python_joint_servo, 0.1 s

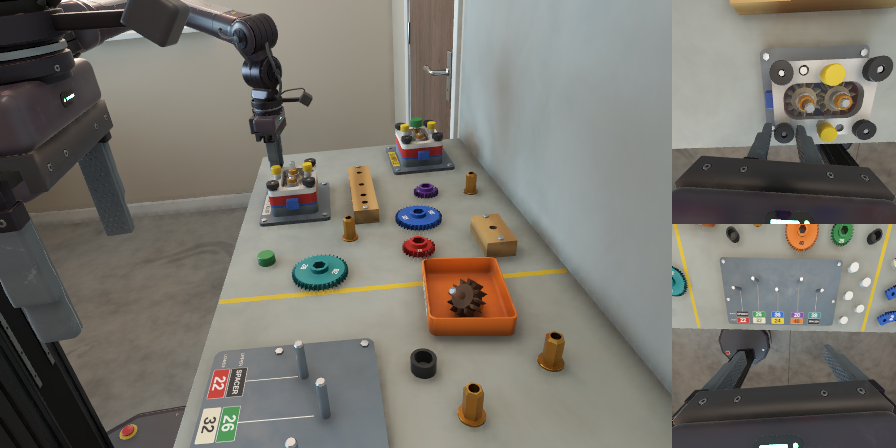R joints 14 136 -9 117 -74 43 113, 340 -436 314, 0 0 -100, 0 -100 0, 110. L joints 104 60 -116 107 -75 3 122, 447 299 86, -1 0 -100, -23 -97 0, 34. Torso joints 770. Base. Camera 483 -712 470, 8 87 -49, 99 -14 -9
right.servo_j([0.246, 2.371, -0.161, 2.040, -1.298, 0.748, 1.977])
right.gripper.move(0.110)
left.servo_j([1.823, 1.048, -2.024, 1.864, -1.313, 0.053, 2.130])
left.gripper.move(0.034)
torso.move(0.770)
base.move(0.000, 0.000, 0.000)

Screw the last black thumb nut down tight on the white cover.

right.servo_j([0.247, 2.369, -0.163, 2.042, -1.297, 0.746, 1.978])
left.servo_j([1.791, 1.065, -1.982, 1.869, -1.324, 0.037, 2.594])
left.gripper.move(0.017)
